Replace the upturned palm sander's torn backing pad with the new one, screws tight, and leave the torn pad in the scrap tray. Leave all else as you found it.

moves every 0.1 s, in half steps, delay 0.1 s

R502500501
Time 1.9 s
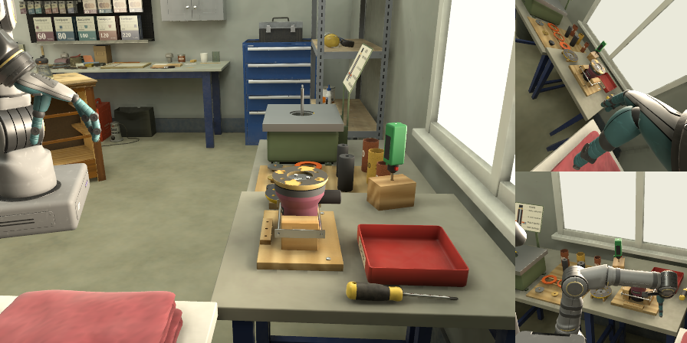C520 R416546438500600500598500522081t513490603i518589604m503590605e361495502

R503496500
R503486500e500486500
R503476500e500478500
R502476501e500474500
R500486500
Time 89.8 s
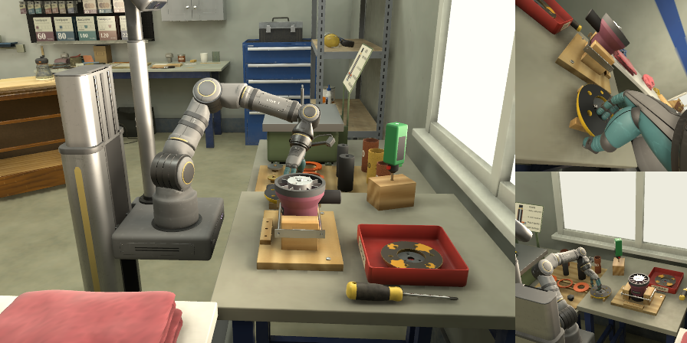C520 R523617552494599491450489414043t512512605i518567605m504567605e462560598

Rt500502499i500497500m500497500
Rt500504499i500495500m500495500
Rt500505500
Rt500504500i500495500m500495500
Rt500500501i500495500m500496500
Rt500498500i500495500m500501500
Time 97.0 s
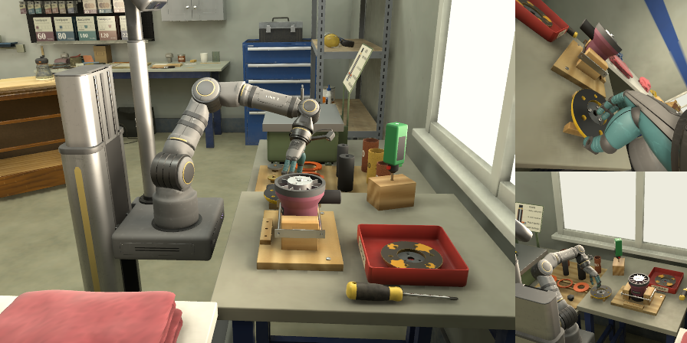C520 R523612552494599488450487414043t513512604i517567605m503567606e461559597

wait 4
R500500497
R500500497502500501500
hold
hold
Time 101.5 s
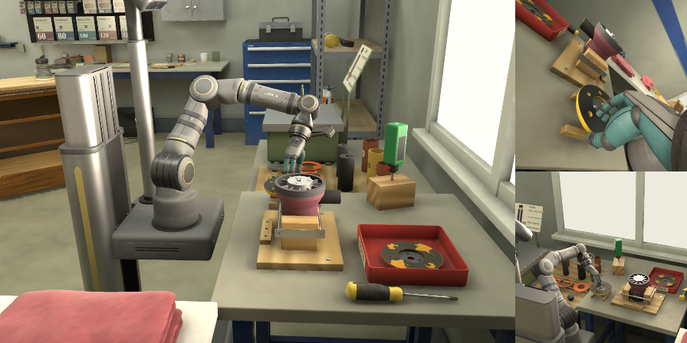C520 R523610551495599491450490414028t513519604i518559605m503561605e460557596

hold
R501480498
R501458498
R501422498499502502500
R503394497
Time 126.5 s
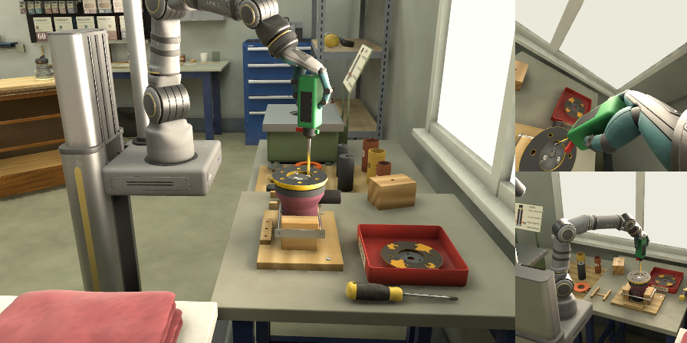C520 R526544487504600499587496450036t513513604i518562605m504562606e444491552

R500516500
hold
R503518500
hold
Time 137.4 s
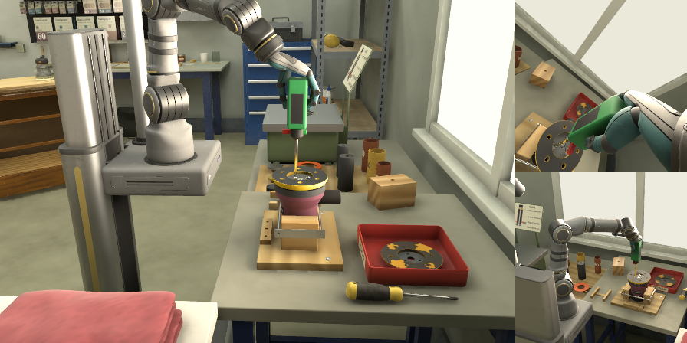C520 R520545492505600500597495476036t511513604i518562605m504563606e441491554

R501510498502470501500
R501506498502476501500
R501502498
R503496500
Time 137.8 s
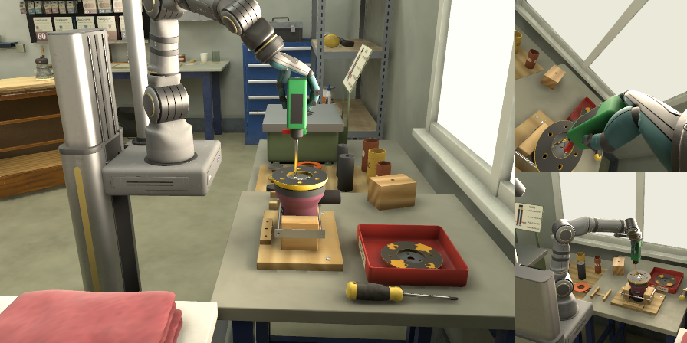C520 R520545491504600500599496490036t516513604i517562605m503561606e443491551

R502492501
R501486498m500487495
R499480494
R500470490
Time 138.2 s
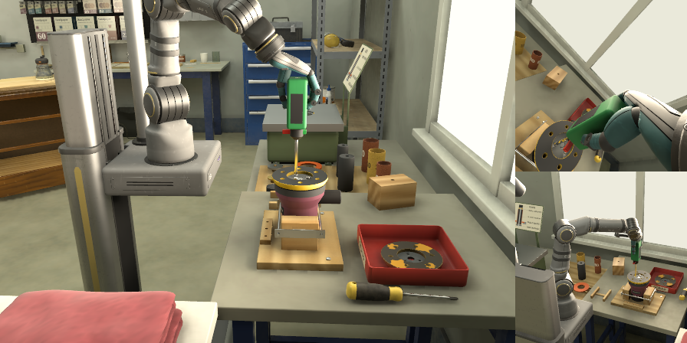C520 R520545491504600501600496491036t517513604i517562605m503561606e443491551

R499460486t506529491
R497458469t498529492
R495462455
R494490457
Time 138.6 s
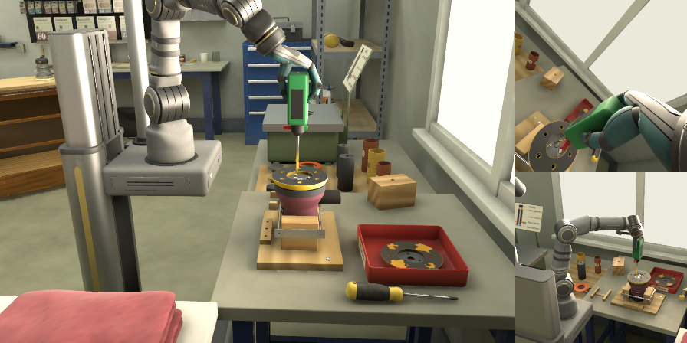C520 R520540488504600500599496490036t519513605i517562605m503561606e443492550

R498512465
R499514482
R499508492
hold
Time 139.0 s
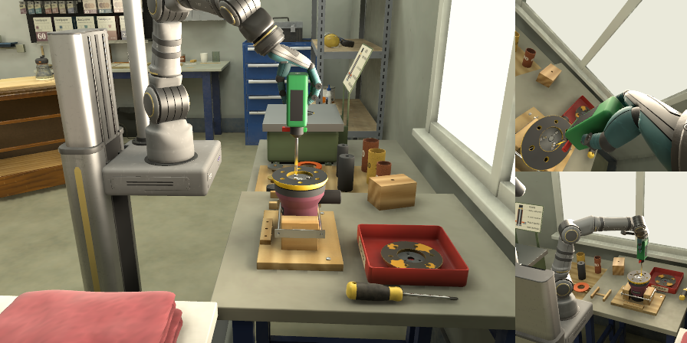C520 R519541483504600501599496490036t517513605i517562605m503561606e445492546

Rt500529492m501487496
hold
hold
R502502501
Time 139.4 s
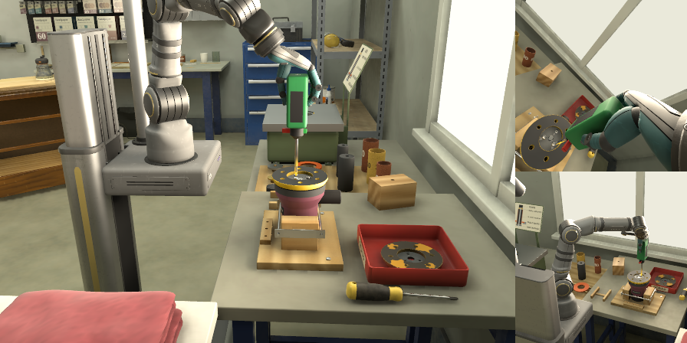C520 R519541483504600501599496490036t517513605i517562605m503561606e446493546

R503506503
R503510503
R503512503
R502514501
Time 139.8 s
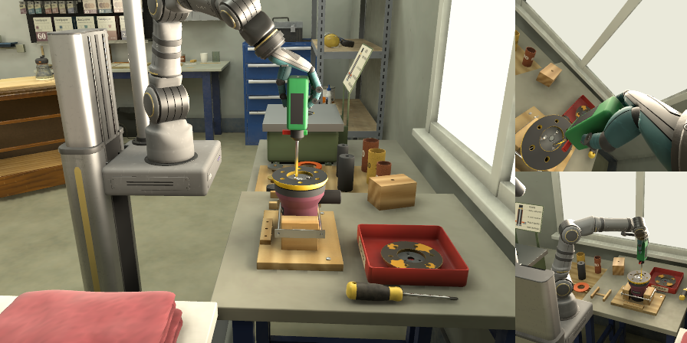C520 R519543483504600501599496490036t517513605i517562605m503561606e446493546

R500516500
R500516500
hold
R501516498t501528492
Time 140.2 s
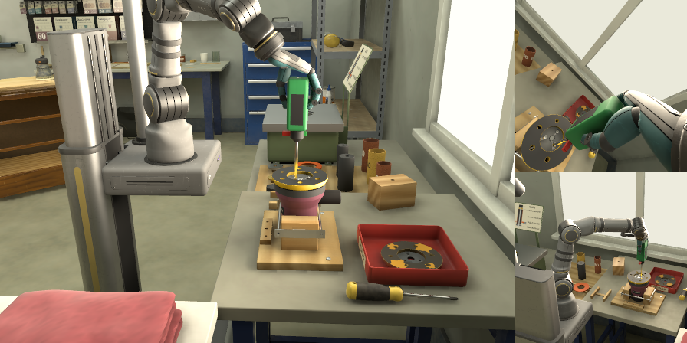C520 R519543483505600500599496490036t517513605i517562605m503561606e446492546

hold
R503516500
R503516500
hold
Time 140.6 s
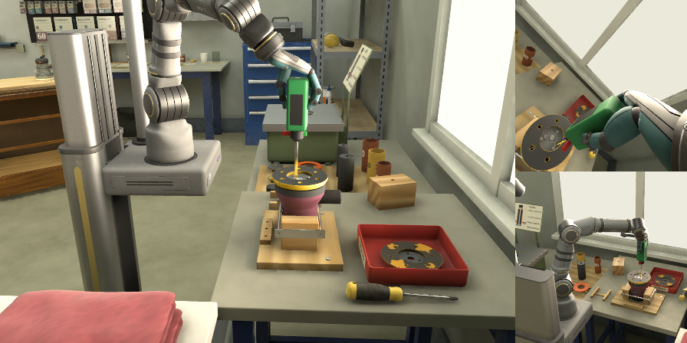C520 R519543483505600500599495490036t518513604i517562604m503561606e446492546

hold
R501518498
hold
hold
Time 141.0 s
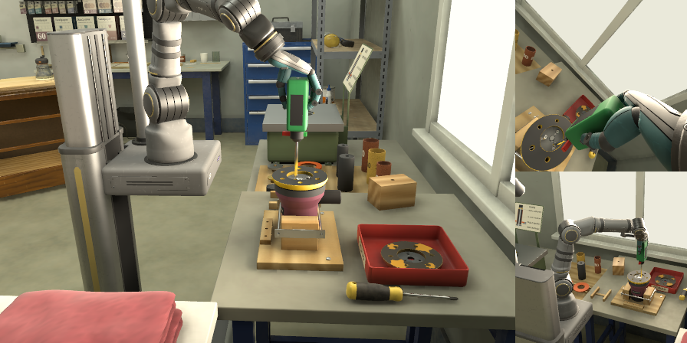C520 R519544483505600500599496490036t518513604i517562604m503561606e446493546

hold
R503518500
hold
hold
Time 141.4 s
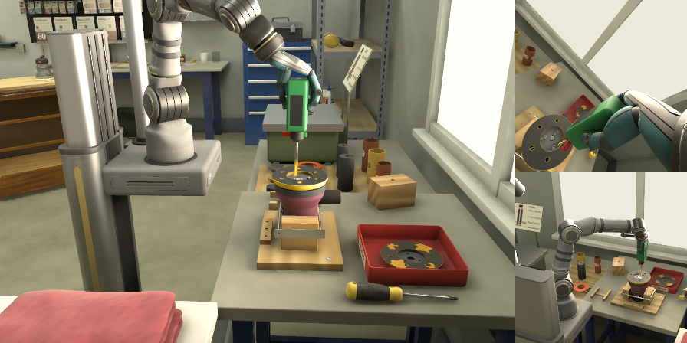C520 R519544483505600500599495490035t518513604i517562604m503561605e446493546

hold
hold
hold
hold
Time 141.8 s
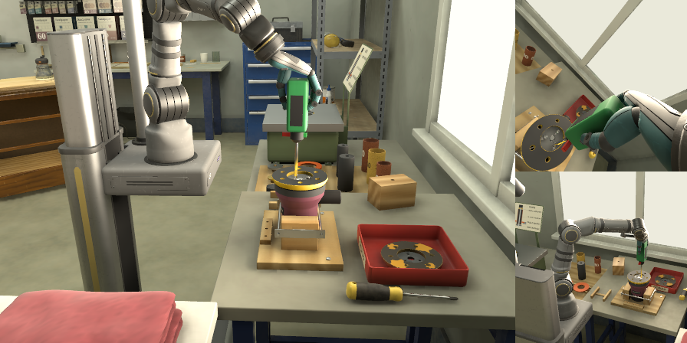C520 R519544483504600500599496490035t518513604i517562604m503561605e446493546

hold
hold
hold
hold
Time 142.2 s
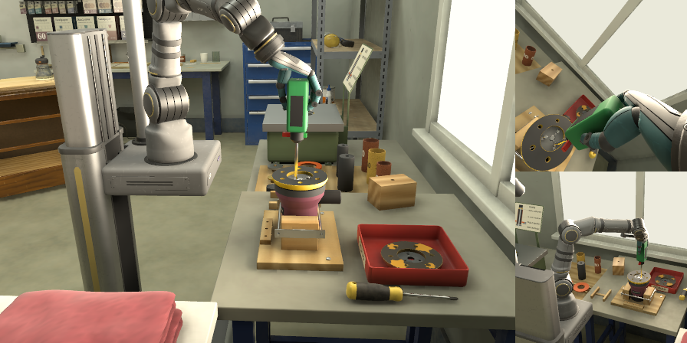C520 R519544483504600500599496490035t519513604i517562604m503561605e446493546

hold
R501514498
hold
hold
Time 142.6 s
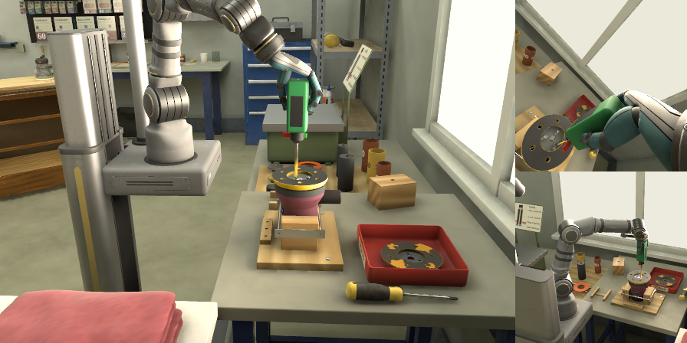C520 R519545483504600500599496490036t518513604i517562604m503561605e446493546

hold
hold
Rt504529492i500487497
hold
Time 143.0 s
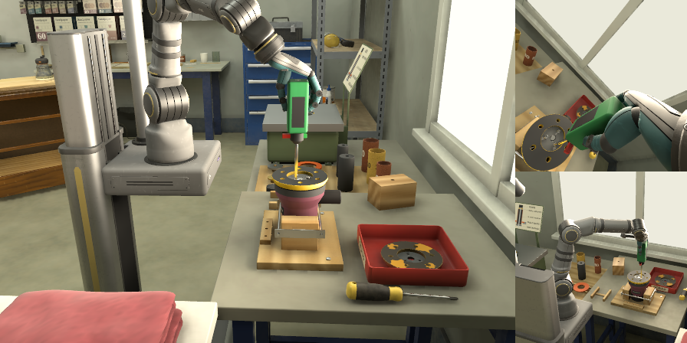C520 R519545484504600500599496491036t513513604i517561604m504562606e446493546

Rt509530492
hold
Rt514530492m499484495
hold
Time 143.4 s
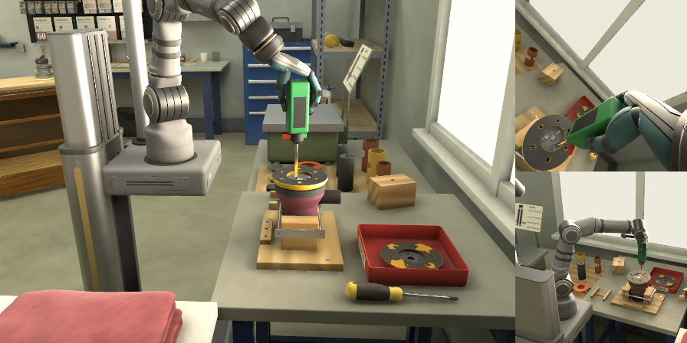C520 R519545484505600501600495492037t509513604i519561604m505564606e446493545

Rt516530491
R501512498499496502500
R503512500500482500500
R503512500500468500500
R504510501502460501500
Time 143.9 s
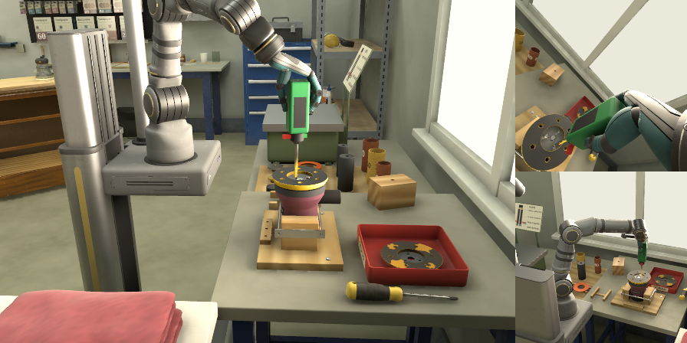C520 R519545483505600500600495496037t512513604i518561604m504563606e446493545

R504508501502464501500t514530491i498487497
R503502503
R502498501m500487496
R502492501
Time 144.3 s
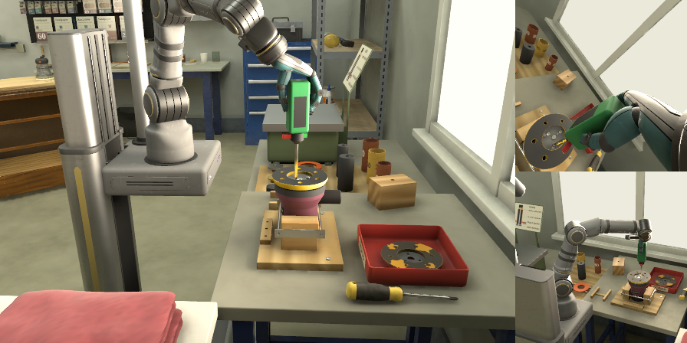C520 R520545483504600502599496516036t519513604i517561604m503561606e449495540

R502482501
R502466501500502500500
R508452506
R520440516498500499500t496529492i500486496
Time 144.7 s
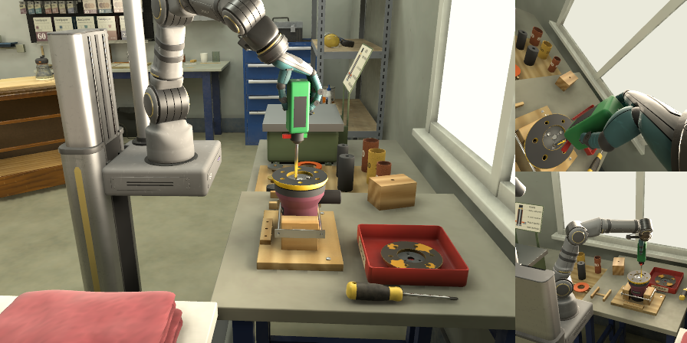C520 R520544483503600502598496518036t520513604i517562605m503561606e449495540

R541442536498498499500
R566462556500494500500
R591494572500492500500
R607506581500490500500
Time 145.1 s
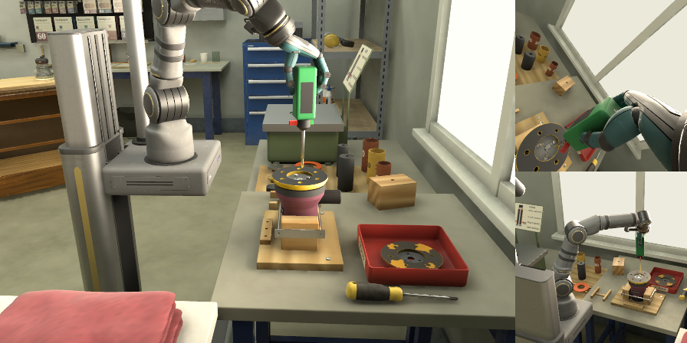C520 R525536488504600501598496519036t519514605i516562605m502561606e450495541

R613514589500490500500e532510495
R615520590501490498500t498528492i501485497
R615526590501490498500
R613532589500492497500
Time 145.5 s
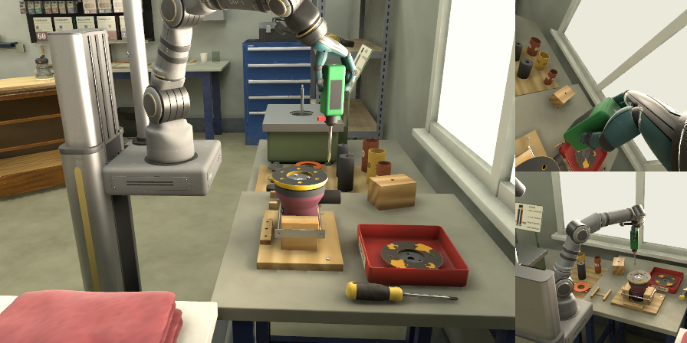C520 R542538501504600502597496524036t519514605i516562605m502562606e455496540

R612538588500492497500
R612540588
R612542588498494499500t499528492
R612542588500494500500
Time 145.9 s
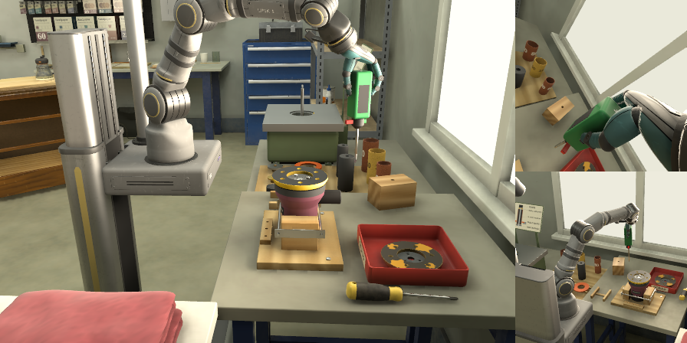C520 R560543515505600502596495529036t519514605i517562605m502562606e464500539

R612542588500492500500
R610540587501492498500
R599542578500494497500
R581548565500496497500t500528492
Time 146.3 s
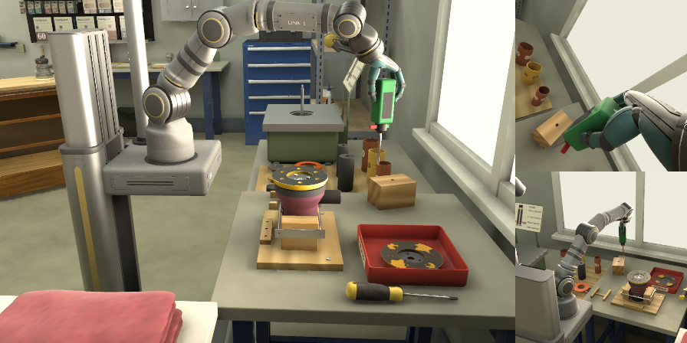C520 R578550528504600502595495532036t520514605i517562605m502562606e478509540

R556550545
R531550525
R514540509
R504524501
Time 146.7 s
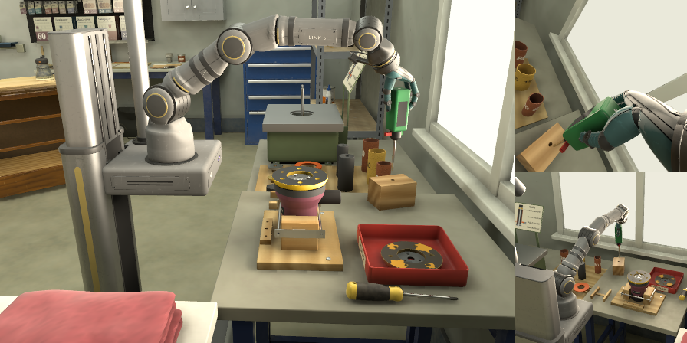C520 R590559537505600502594495534036t521514604i517562605m502561606e487518542

hold
R500502500500498500500
hold
hold
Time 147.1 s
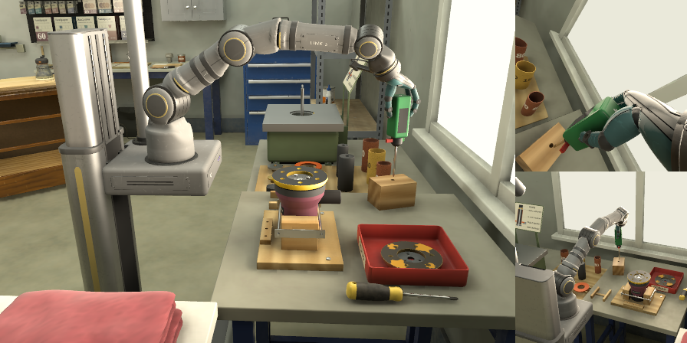C520 R590562537505600502594494534036t521514604i517562605m502561606e487518542

hold
hold
hold
R497496497
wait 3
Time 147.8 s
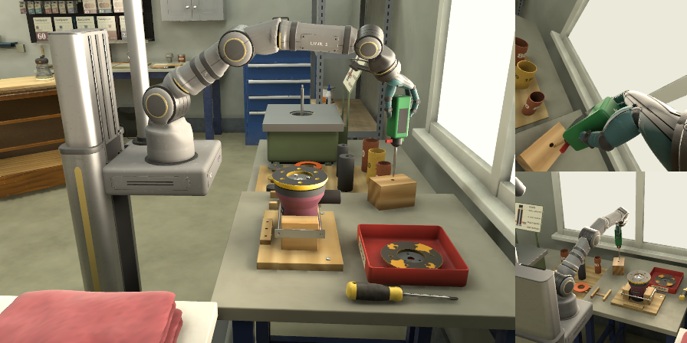C520 R590562537505600502594495535036t521514604i517562605m502561606e488518542

hold
R499504507
R501510511
R503522513
R501530508500504500500
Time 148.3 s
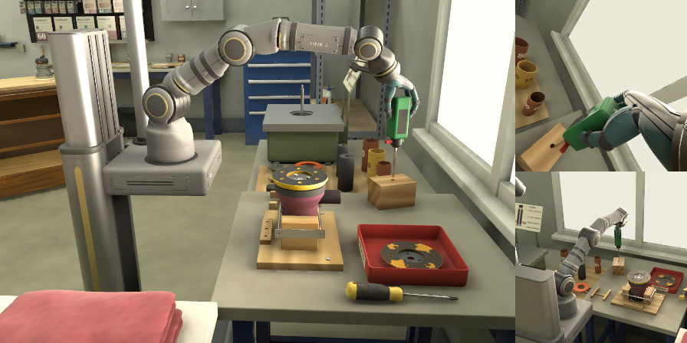C520 R590563538505600502594495535036t521514604i517562605m502561606e487518542

R497536500500514500500
R495538496501526498500
R495542493504540498500
R495554491506552499500
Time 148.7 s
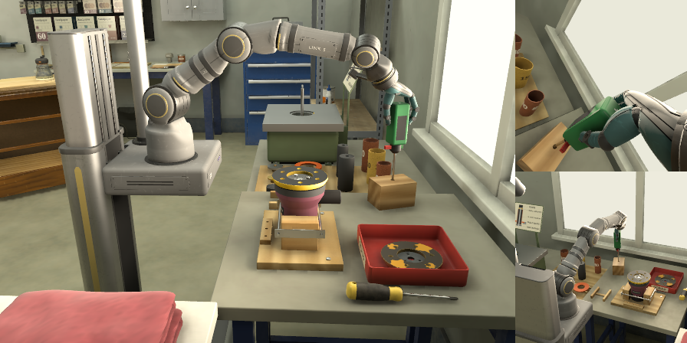C520 R590567539506600502596493527035t521514604i517562605m502561606e487517543

R495566491504554501500t495528492
R500560490504552498500
R495536493501542498500
R495530496501530498500t497521495i500489497m501490497
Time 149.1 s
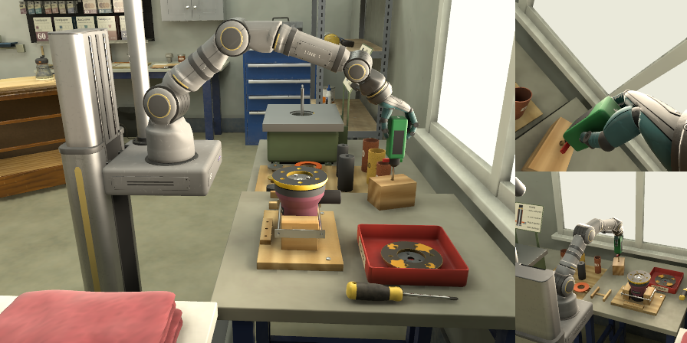C520 R589577538507600503600493499036t520514604i517562605m502562606e485514547

R497518497500518500500t499507499i500496499m500496499
R498508499t501500500i500501500m500500499
Rt501499500m500501500
Rt501499500i500502500m500502500
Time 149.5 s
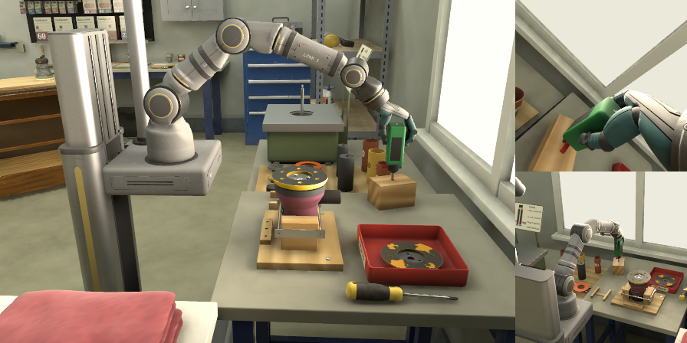C520 R589580537508600502599493488039t520511605i517563605m502563606e486513551

Rt500499500i500502500m500502500
Rt499496499i500506500m500507499
Rt496492499i500511500m501511499
Rt494491500i501512500m501512499
Rt494493500i501507500m501508500
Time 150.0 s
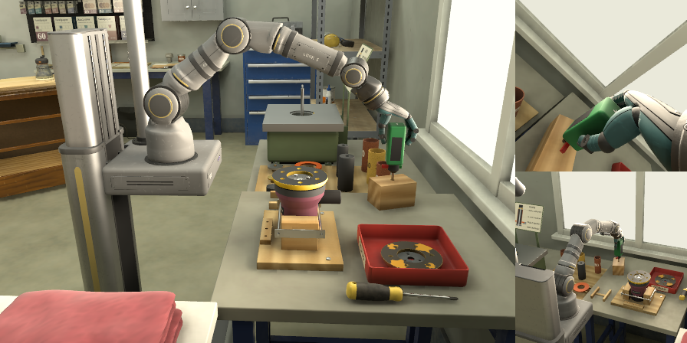C520 R589580537508600502599493488054t518505604i517573605m503572605e486513551

Rt496497500
Rt498499500
hold
hold
R500484500t499497500i500504500m500503500
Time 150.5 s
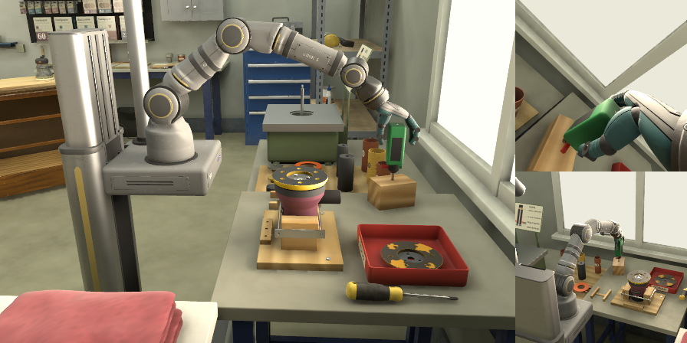C520 R589580537508600502599493488064t513501604i518577605m503578605e486513551

R500466500
R500436500
R498412499
R498398499
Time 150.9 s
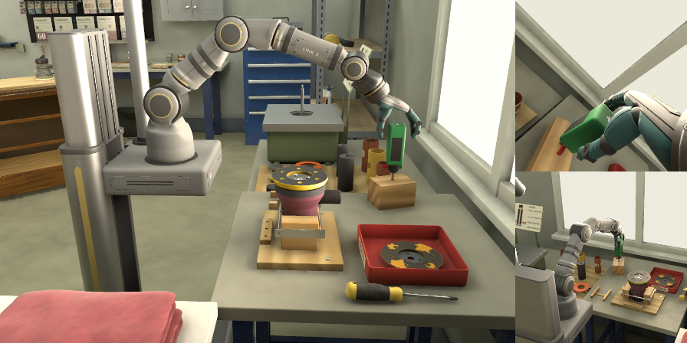C520 R589573537508600502599493488070t513498604i518581605m503580605e484511552

R498394499
R501410498
R501432498
R501460498
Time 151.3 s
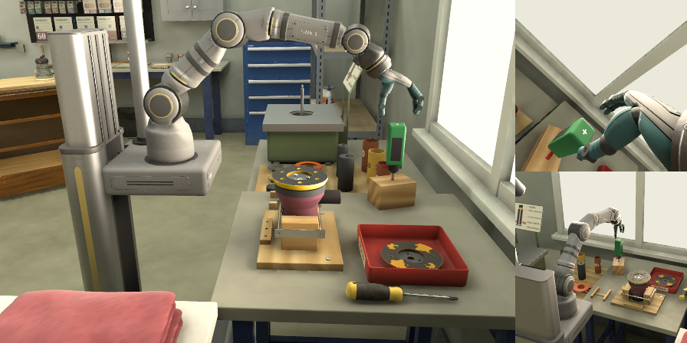C520 R589559537508600502599493488070t513498604i518581605m503581605e483510552

hold
hold
hold
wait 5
R500516500499502502500t500503500i500499500
